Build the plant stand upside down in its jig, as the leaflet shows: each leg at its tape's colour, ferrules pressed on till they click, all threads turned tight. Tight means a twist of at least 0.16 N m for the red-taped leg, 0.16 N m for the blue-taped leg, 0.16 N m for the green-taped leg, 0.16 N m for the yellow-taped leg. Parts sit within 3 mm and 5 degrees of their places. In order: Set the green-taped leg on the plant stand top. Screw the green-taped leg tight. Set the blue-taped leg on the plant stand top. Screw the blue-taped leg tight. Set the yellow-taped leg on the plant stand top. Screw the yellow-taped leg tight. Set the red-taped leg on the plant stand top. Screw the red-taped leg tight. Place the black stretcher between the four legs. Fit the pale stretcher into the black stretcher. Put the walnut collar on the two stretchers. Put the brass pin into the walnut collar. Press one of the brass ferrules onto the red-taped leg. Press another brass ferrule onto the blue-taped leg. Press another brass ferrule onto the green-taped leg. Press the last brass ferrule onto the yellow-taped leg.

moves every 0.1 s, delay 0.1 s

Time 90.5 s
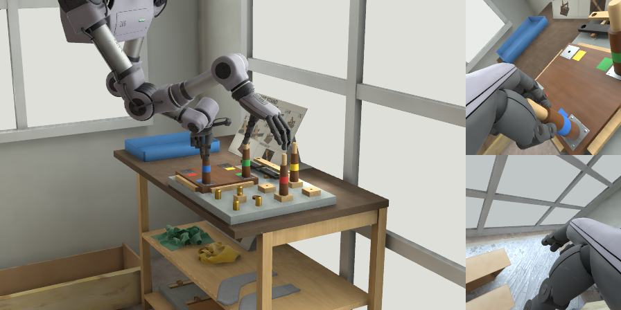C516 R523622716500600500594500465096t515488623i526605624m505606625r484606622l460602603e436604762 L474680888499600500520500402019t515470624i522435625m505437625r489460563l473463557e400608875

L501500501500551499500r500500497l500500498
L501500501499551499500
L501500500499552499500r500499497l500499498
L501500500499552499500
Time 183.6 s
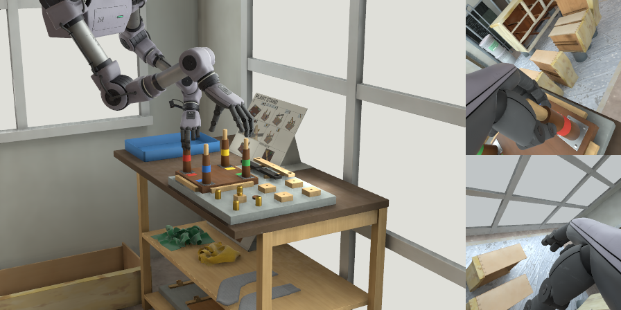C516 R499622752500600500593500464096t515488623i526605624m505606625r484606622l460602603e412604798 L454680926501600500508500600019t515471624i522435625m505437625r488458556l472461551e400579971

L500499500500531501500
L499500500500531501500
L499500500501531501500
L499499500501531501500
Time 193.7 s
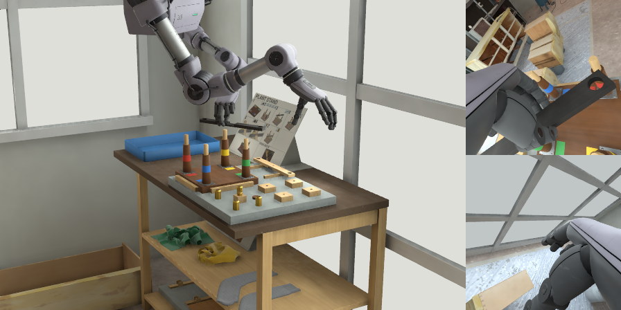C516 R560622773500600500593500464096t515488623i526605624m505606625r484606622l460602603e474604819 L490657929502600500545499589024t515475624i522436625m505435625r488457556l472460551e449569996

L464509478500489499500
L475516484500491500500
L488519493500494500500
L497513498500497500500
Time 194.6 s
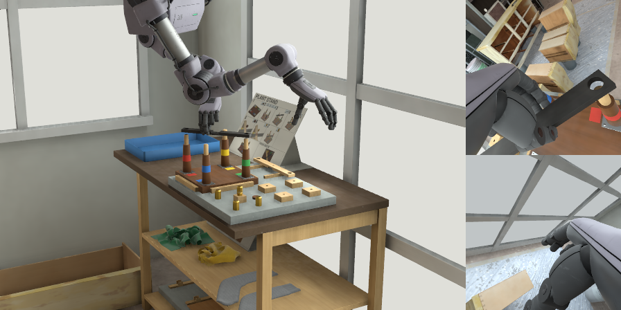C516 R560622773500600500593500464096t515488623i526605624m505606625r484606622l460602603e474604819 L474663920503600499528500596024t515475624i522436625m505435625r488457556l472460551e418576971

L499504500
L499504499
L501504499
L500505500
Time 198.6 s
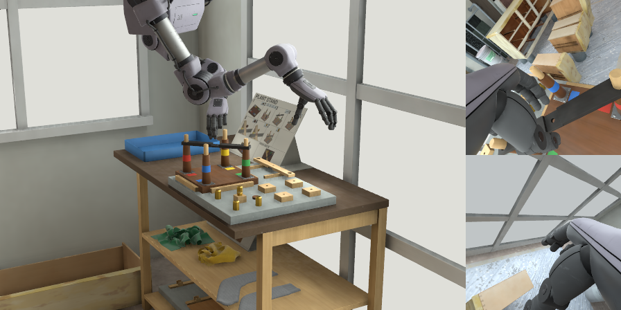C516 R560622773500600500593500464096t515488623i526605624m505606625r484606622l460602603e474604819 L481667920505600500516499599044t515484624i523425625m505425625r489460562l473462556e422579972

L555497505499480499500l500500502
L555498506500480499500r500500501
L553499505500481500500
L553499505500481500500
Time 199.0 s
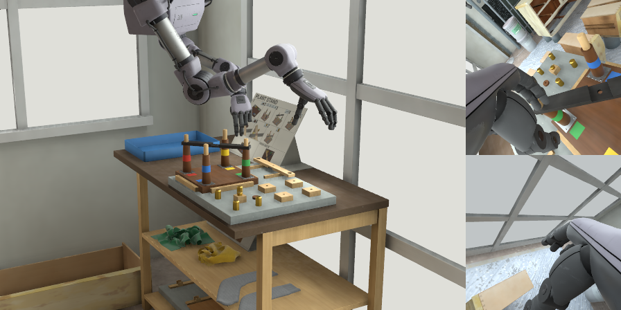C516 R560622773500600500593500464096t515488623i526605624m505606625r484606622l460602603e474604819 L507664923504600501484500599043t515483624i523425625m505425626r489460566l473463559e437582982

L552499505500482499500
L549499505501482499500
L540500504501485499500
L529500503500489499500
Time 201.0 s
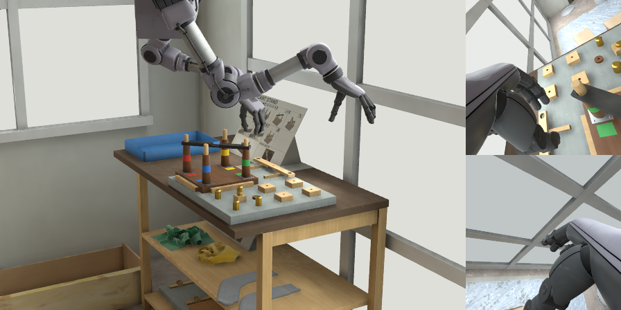C516 R591623789500600500600500495096t515488623i526605624m505606625r484606622l460602603e494603806 L517664926503600503428500569043t515483624i523425625m505425626r489460566l473463559e424590952

B521458581
B520459578
B519461575
B517464569
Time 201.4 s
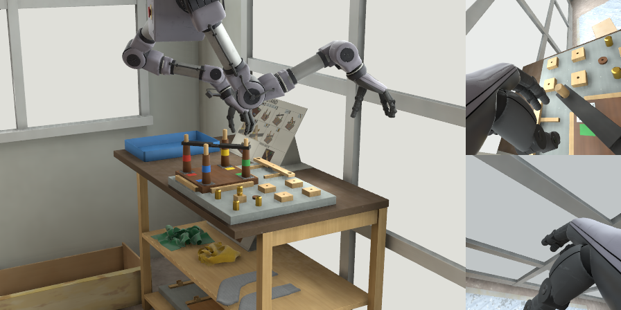C516 R612622809500600500598500522096t515488623i526605624m505606625r484606622l460602603e512603801 L505664922502600504412500548043t515483624i523425625m505425626r489460566l473463559e409590926

B515468561
B514472555
B511477545
B509482535
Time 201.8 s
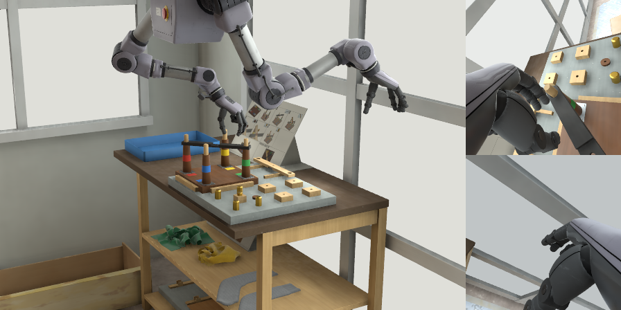C516 R622622826500600500592500538096t515488623i526605624m505606625r484606622l460602603e526603799 L497664918502600504405500532043t515483624i523425625m505425626r489460566l473463559e402590904

B505487523
B503493512
hold
hold
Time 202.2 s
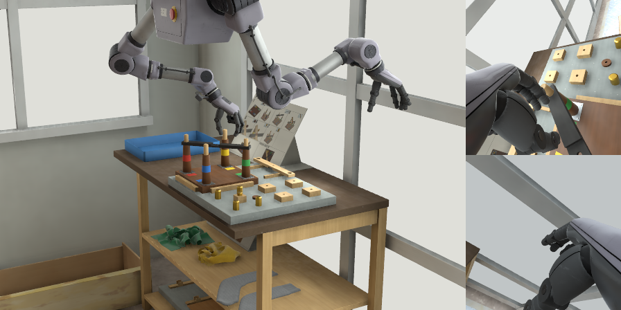C516 R625622831500600500590500544096t515488623i526605624m505606625r484606622l460602603e532603800 L495664916501600504403500526043t515483624i523425625m505425626r489460566l473463559e400590894

hold
hold
hold
L509504504500497500500
L518509509500493500500
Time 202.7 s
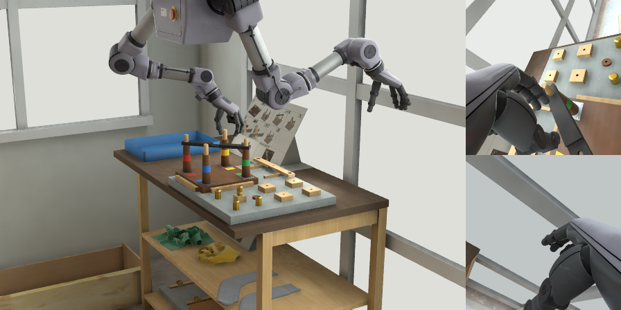C516 R625622832500600500590500544096t515488623i526605624m505606625r484606622l460602603e532604800 L495664916501600504404500526043t515483624i523425625m505425626r489460566l473463559e400590894

L530514515499488499500
L537518519499485500500
L543521522500483500500
L546522522500482500500
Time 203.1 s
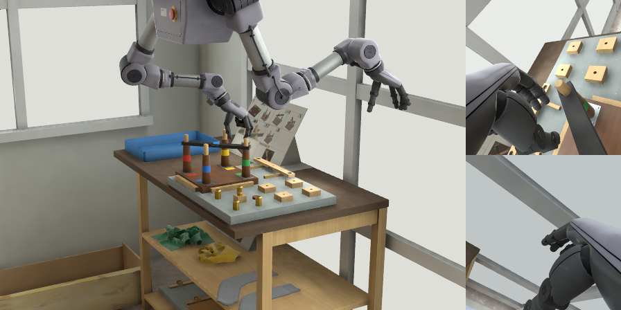C516 R625623832500600500590500544096t515488623i526605624m505606625r484606622l460602603e532604800 L504668921501600503401501514043t515483624i523425625m505425626r489460566l473463559e413601888

L546522523499481500500
L547523523500481500500
L545525523500481500500
L543527521500481499500
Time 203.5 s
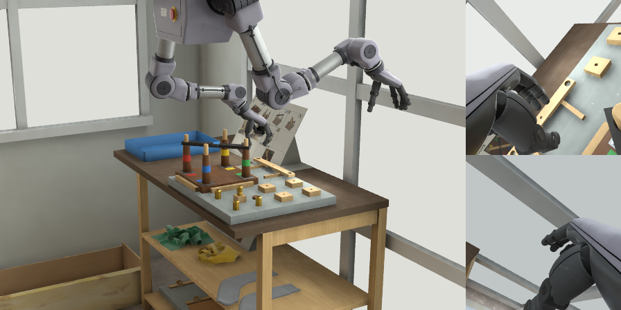C516 R625622832500600500590500544096t515488623i526605624m505606625r484606622l460602603e532604800 L526679932500600501401500484043t515483624i523425625m505425626r489460566l473463559e438612883

L538531520500482500500
L532534516500483500500
L520532510501487500500
L508526504501491500500
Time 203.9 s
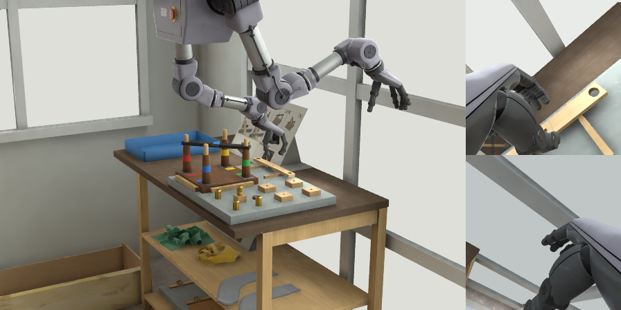C516 R625622832500600500590500544096t515488623i526605624m505606625r484606622l460602603e532604800 L541690939500600499408500462043t515483624i523425625m505425626r489460566l473463559e462613884

L501515501
hold
hold
hold
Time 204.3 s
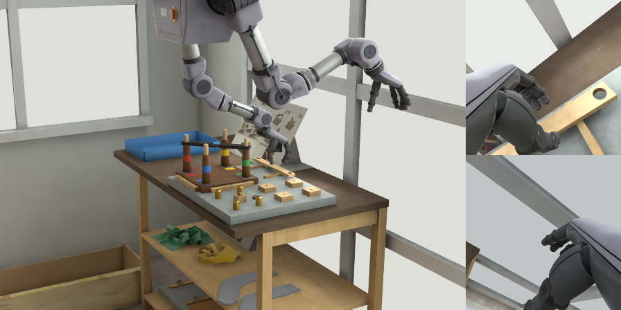C516 R625622832500600500590500544096t515488623i526605624m505606625r484606622l460602603e532604800 L544699940500600500412500452043t515483624i523425625m505425626r489460566l473463559e469612884

hold
L500509501
L500517501
L500518500
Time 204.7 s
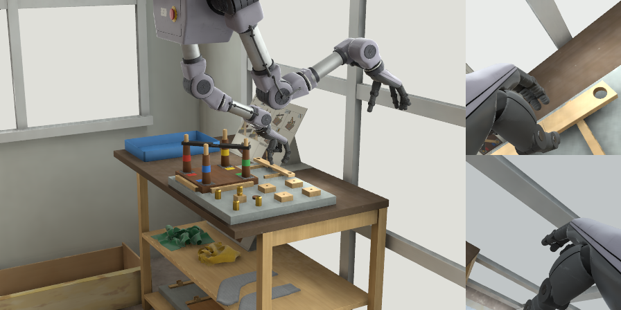C516 R625622832500600500590500544096t515488623i526605624m505606625r484606622l460602603e532604800 L544701941500600500412500452043t515483624i523425625m505425626r489460566l473463559e470612885

L500515500
L500508500
hold
hold
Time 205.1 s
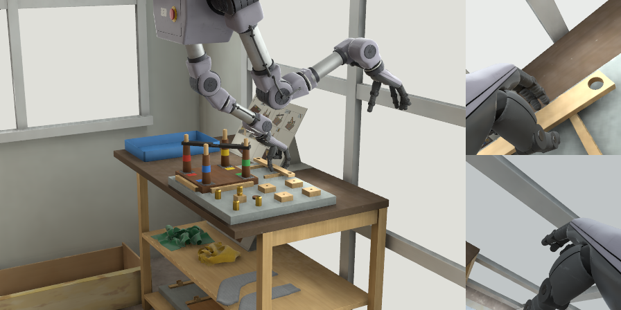C516 R625622832500600500590500544096t515488623i526605624m505606625r484606622l460602603e532604800 L544707941500600500412500452043t515483624i523425625m505425626r489460566l473463559e475610887

Lt500499500i500502500m500502500
Lt500495500i500505500m500505500
Lm500505500
Li500505500m500506500
Lt500497500i500505500m500506500
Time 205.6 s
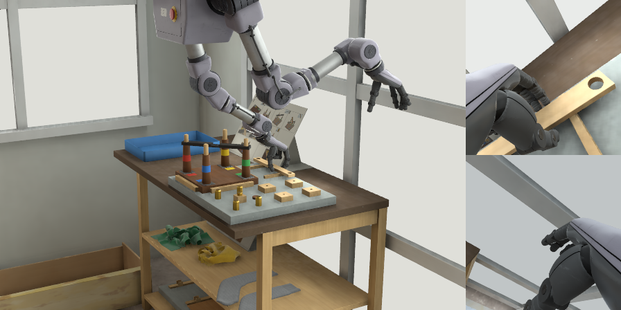C516 R625622832500600500590500544096t515488623i526605624m505606625r484606622l460602603e532604800 L544707941500600500412500452035t515479624i523429625m505429626r489460566l473463559e475610887

Lt500497500i500505500m500506500
Lt500497500i500505500m500506499
Lt500501500i500505500m500501499
Lt499500500i500501500m500501499
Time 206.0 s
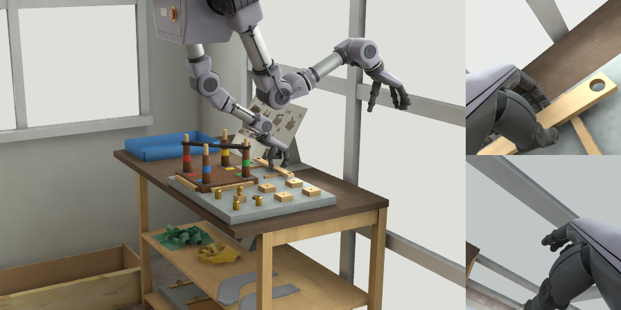C516 R625622832500600500590500544096t515488623i526605624m505606625r484606622l460602603e532604800 L544707941500600500412500452028t515477624i522434625m505434626r489460566l473463559e475610887

Lt501489498i500504499m500506498r500500499l500500499
Lt502477494i499508497m500511496r500500497l500500498
Lt503470490i499513495m500514494l500500497
L500499500t503472491r500500497
L500490500i499514495m500515494r500500497l500500498
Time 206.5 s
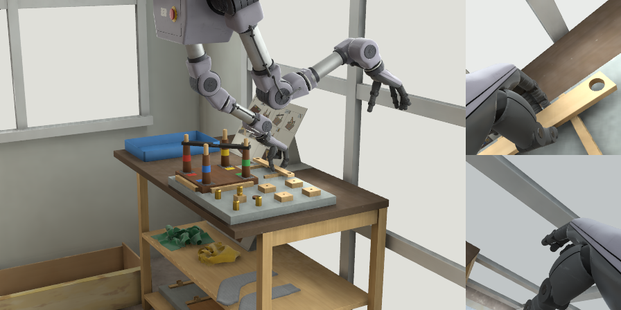C516 R625622832500600500590500544096t515488623i526605624m505606625r484606622l460602603e532604800 L544707941500600500412500452025t515475624i522436625m505436625r489460563l473463557e475610887

L500480500500501500500i499514496l500500498
L499467500500505500500t503472491i499513496m500514494r500500497l500500498
L500457500500508500500
L500451500500510500500r500499497l500499498
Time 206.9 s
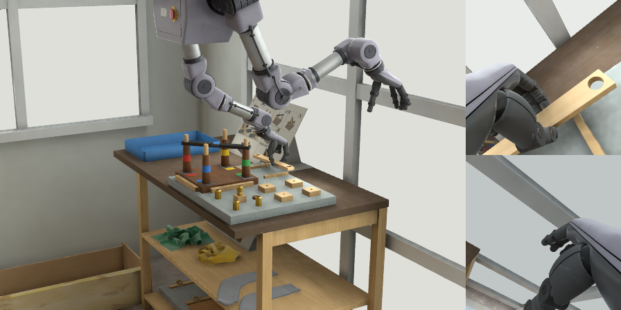C516 R625622831500600500590500544096t515488623i526605624m505606625r484606622l460602603e532604800 L544698941500600500411500454024t515475624i522436625m505436625r489460560l473463555e468612885

L499448499500512500500
L493450497500512500500
L485454493500512500500r500499499l500499499
L473461486500512500500
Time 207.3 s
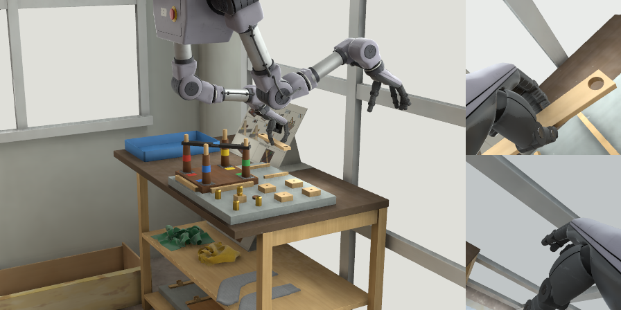C516 R625622832500600500590500544096t515488623i526605624m505606625r484606622l460602603e532604800 L544680940500600501406501467024t515475624i522436625m505436625r488459557l473462553e457613885

L463469482500512500500
L457480478499512500500r500498499l500499499
L455488478499511500500
L452493477500512500500
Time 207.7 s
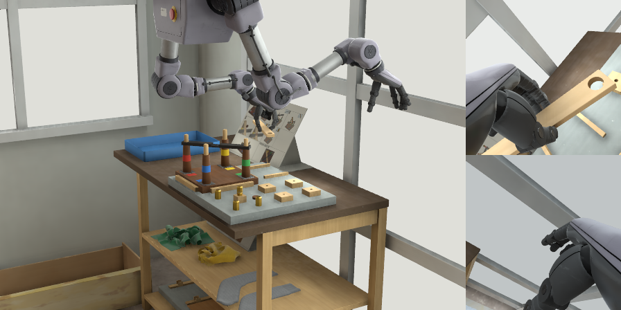C516 R625623831500600500590500544096t515488623i526605624m505606625r484606622l460602603e532604800 L531665934501600502401501483024t515475624i522436625m505436625r488458556l472461552e437611887

L453495477500512500500
L454495477499511500500
L453495477499511501500
L452496476500512501500
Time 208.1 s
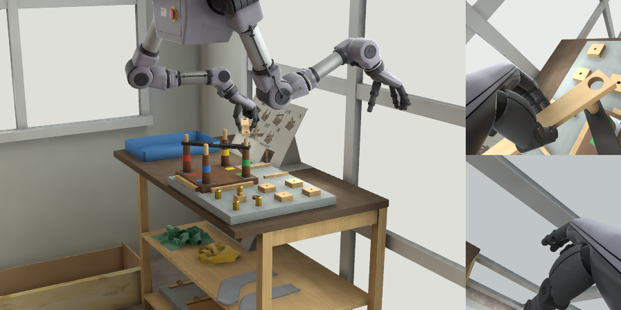C516 R625622831500600500590500544096t515488623i526605624m505606625r484606622l460602603e532604800 L510661923501600503400501502024t515475624i522436625m505436625r488457556l472460551e413601889

L452497476500512500500
L454499478500511500500
L458502480500510500500
L470507485500508500500
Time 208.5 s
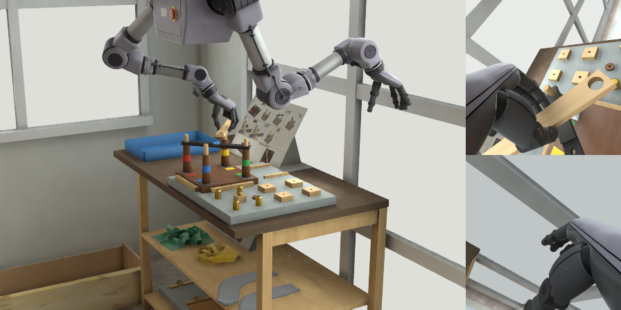C516 R625622832500600500590500544096t515488623i526605624m505606625r484606622l460602603e532603800 L490659913501600503402500519024t515475624i522436625m505436625r488457556l472460551e394583895

L481511490499506500500
L492509496
L497503499
hold
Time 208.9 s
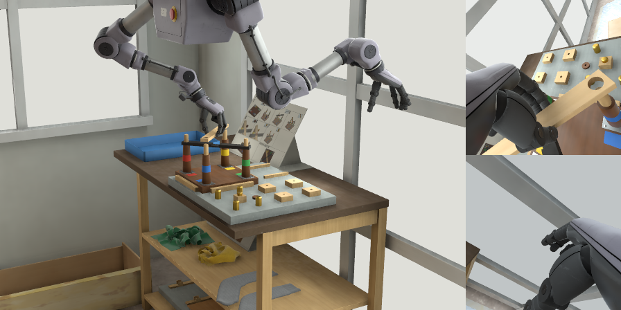C516 R625622831500600500590500544096t515488623i526605624m505606625r484606622l460602603e532604800 L480663908501600503404501527024t515475624i522436625m505436625r488457556l472460551e389576896

L500500500
hold
L502502500501501500500
L502503500502501500500
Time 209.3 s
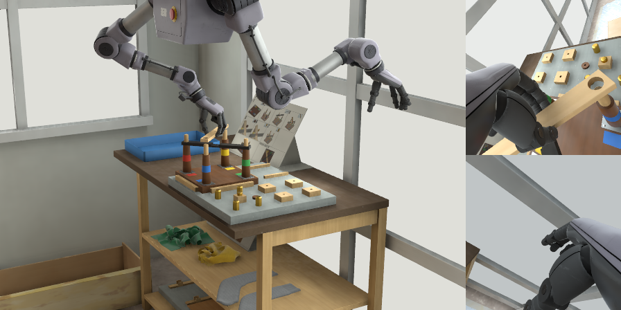C516 R625622832500600500590500544096t515488623i526605624m505606625r484606622l460602603e532604800 L480663908501600502404500527024t515475624i522436625m505436625r488457556l472460551e389576896

L502504499
L500504500
L500505500
L500506500
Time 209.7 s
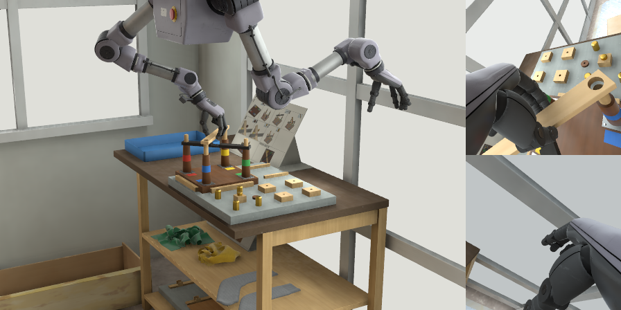C516 R625622832500600500590500544096t515488623i526605624m505606625r484606622l460602603e532604800 L481665908501600504404500528024t515475624i522436625m505436625r488457556l472460551e389579893

L500506500
L500505500
L500505500
L500506500
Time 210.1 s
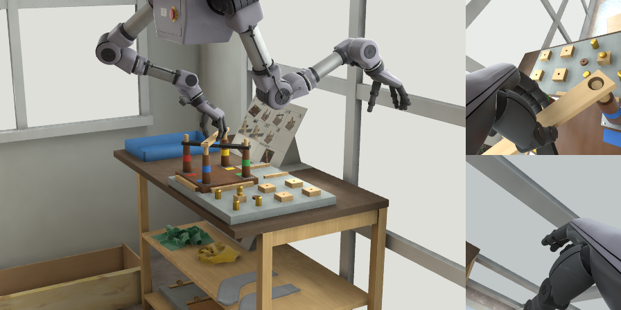C516 R625622832500600500590500544096t515488623i526605624m505606625r484606622l460602603e532604800 L481667908501600504404500528024t515475624i522436625m505436625r488457556l472460551e390581891

L500506500
L500506500
L500505500
L500505500
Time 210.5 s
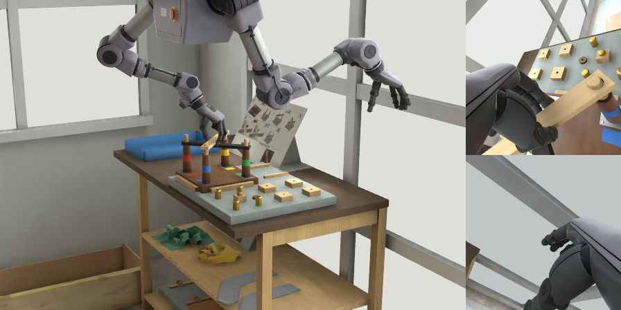C516 R625622831500600500590500544096t515488623i526605624m505606625r484606622l460602603e532604800 L481670908501600504404500528024t515475624i522436625m505436625r488457556l472460551e391583889

L500506500
L500506500
L500505500
L500505500
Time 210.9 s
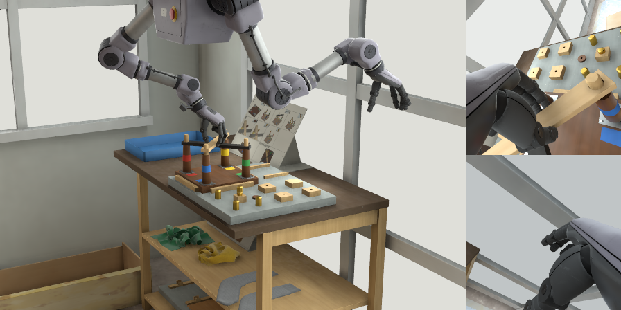C516 R625622832500600500590500544096t515488623i526605624m505606625r484606622l460602603e532604800 L481672908501600504404500528024t515475624i522436625m505436625r488457556l472460551e392585888

L500506500
L500506501
L500505501
L500506500
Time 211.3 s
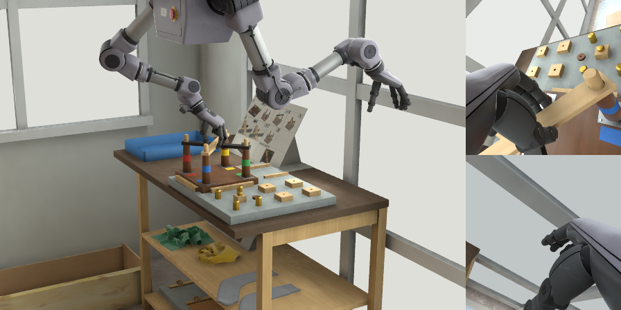C516 R625622832500600500590500544096t515488623i526605624m505606625r484606622l460602603e532604800 L481675908501600504404500528024t515475624i522436625m505436625r488457556l472460551e394586887

hold
L500500500
hold
hold
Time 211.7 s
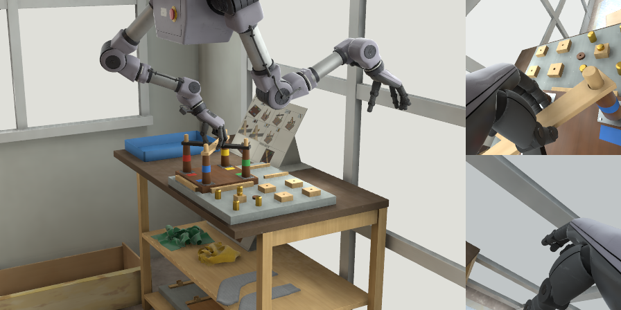C516 R625622832500600500590500544096t515488623i526605624m505606625r484606622l460602603e532603800 L481675908501600504404500528024t515476624i522436625m505436625r488457556l472460551e394587886

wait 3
Lt502474492i499511497m500513495
L500501500t501488497i500505499m500506498
Lt500501500i500500499m500501500
L500500500i500499500m500499500
L500498500
L499496500t500500499i500499500m500499500
L500491500t500501500i500498500m500498500
L500484500t500505500i501494500m500493499r500501502l500501501
L500476500t500507500i501491500m500490499r500501505l500501504
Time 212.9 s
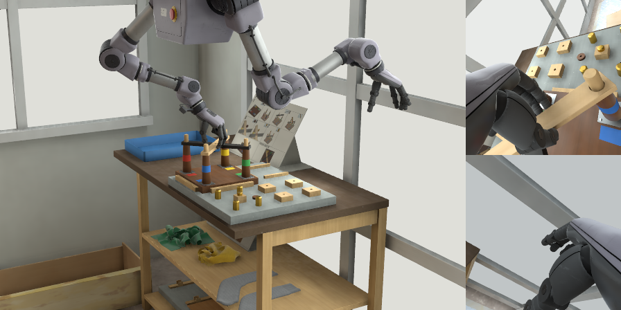C516 R625622832500600500590500544096t515488623i526605624m505606625r484606622l460602603e532604800 L481674908501600504404500528029t515478624i522434625m505434626r488457556l472460551e393586887

L500473500t500504500m500492500r500501505l501502505
L500475500t500501500r500501505l500502505
L500481500t500499500r500501505l500501504
L500490499i500499500r500502504l500500503
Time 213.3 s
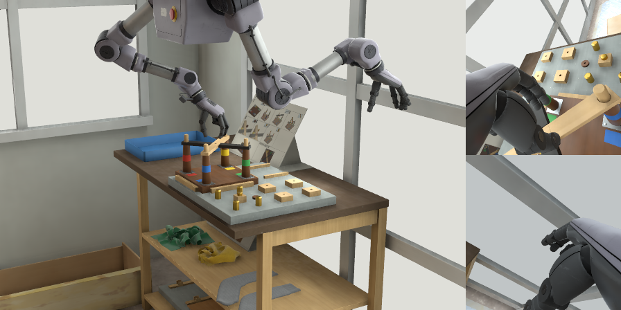C516 R625622832500600500590500544096t515488623i526605624m505606625r484606622l460602603e532604800 L481664908501600504404500528044t515484624i523425625m505425625r488458561l473462556e389578894

Lt500499500r500501503
hold
L500500500r500500501
hold
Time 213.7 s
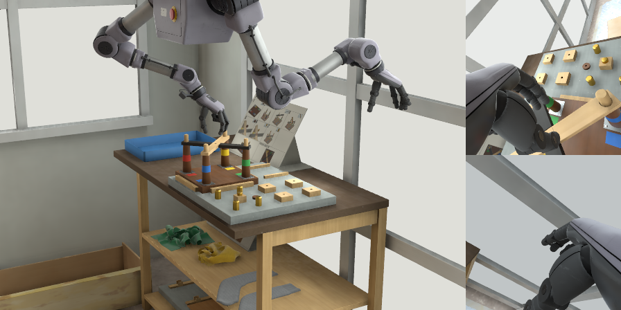C516 R625622832500600500590500544096t515488623i526605624m505606625r484606622l460602603e532604800 L481661908501600504404500528043t515483624i523424625m505424625r489460566l473462559e388575896

Lt500503501i501496501m500504498
Lt499512502i501486502m500520487
Lt500522500i502481501m500527471
Lt500524498i502477498m500525457
Lt501518497m500513469
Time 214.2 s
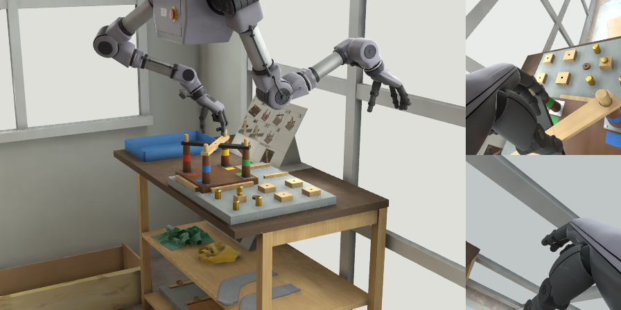C516 R625622832500600500590500544096t515488623i526605624m505606625r484606622l460602603e532604800 L481660908501600504404500528052t514495626i524411627m505444610r489460566l473462559e388575896

hold
Lm500501494
Lt500501500m500500495
Lm500499496
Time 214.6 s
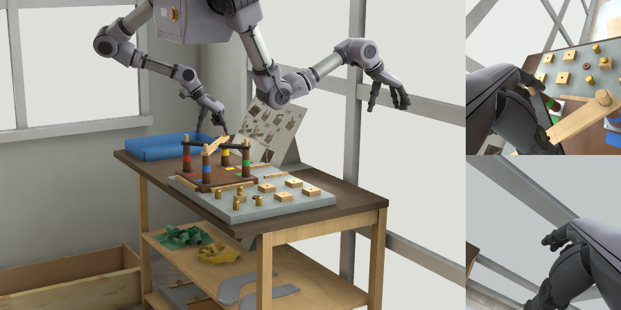C516 R625622832500600500590500544096t515488623i526605624m505606625r484606622l460602603e532604800 L481661908501600504404500528071t515512623i526396625m505457579r489460566l473462559e388575896

hold
hold
B496498497
B487494491
B475489482
